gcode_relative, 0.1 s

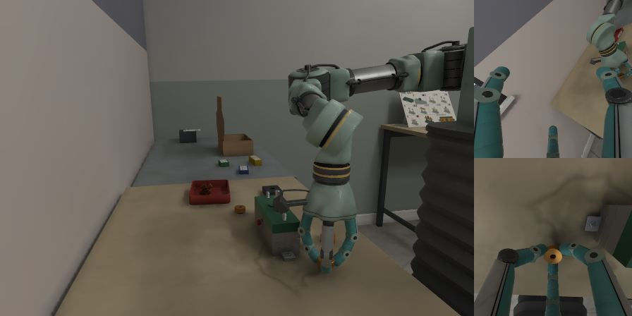R 476 0 28, 0 0 -100, -48 -88 0, 23, tips 0 -20 146, 17 10 146, -16 9 146. L 417 309 325, 79 -61 -11, -61 -76 -21, 142, tips 0 82 147, 71 -41 147, -71 -41 147. Base. Camera 725 465 337, -18 -96 -23, -98 19 -2

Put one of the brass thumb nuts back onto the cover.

T1 G91 G1 X4.1 Y-7.6 Z11.6 A0.0 B0.0 C5.3 S8.0
